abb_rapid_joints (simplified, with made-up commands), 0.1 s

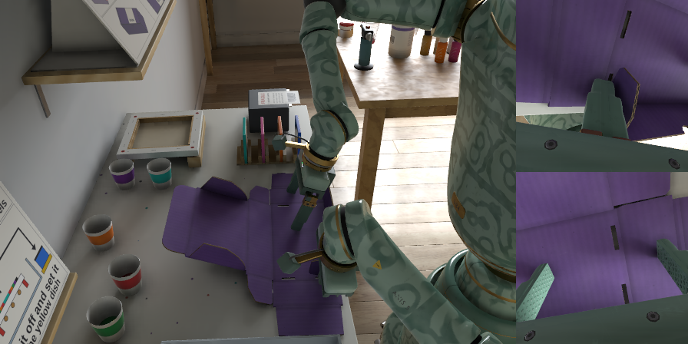R joints 109 17 -127 113 79 -70 127, 469 -73 817, 35 0 -94, 0 -100 0, 110. L joints 40 37 -42 118 94 -108 90, 432 130 823, 8 -37 -92, 0 -93 38, 0. Torso joints 272. Base. Camera 537 652 1456, 1 -80 -60, -100 2 -4
T_ROB_R: MoveAbsJ [108.9,16.9,-126.9,112.9,79.4,-69.6,127.3], v10, fine, tool0;
T_ROB_R: g_MoveTo 109.8;
T_ROB_L: MoveAbsJ [40.1,37.4,-42.0,117.7,94.4,-108.3,90.1], v10, fine, tool0;
T_ROB_L: g_MoveTo 0.0;
Set_torso [272.1];
Set_base [0.0,0.0,0.0];

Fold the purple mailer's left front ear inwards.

T_ROB_R: MoveAbsJ [107.8,17.4,-127.1,112.3,78.6,-68.5,126.3], v50, fine, tool0;
T_ROB_R: g_MoveTo 110.0;
T_ROB_L: MoveAbsJ [41.8,34.1,-44.6,117.0,92.5,-108.9,93.1], v150, fine, tool0;
T_ROB_L: g_MoveTo 0.1;
Set_base [0.2,-0.1,0.0];
